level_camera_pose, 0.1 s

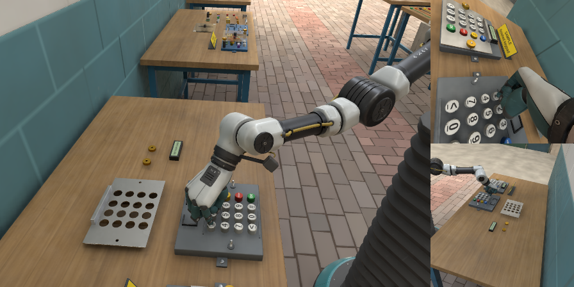R -2 557 479, -2 100 -1, -67 -2 -74, 0, tips 21 44 80, 18 44 123, 6 43 75, -10 40 66, -22 38 60. Base. Camera 608, 1 58 82, 100 -2 0
R499639370498600499433498426000t500500500i500500500m500500500r500500500l500500500 B500500500

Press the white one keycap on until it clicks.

R501642371499600500433500426000t501500500i499504502m500501501
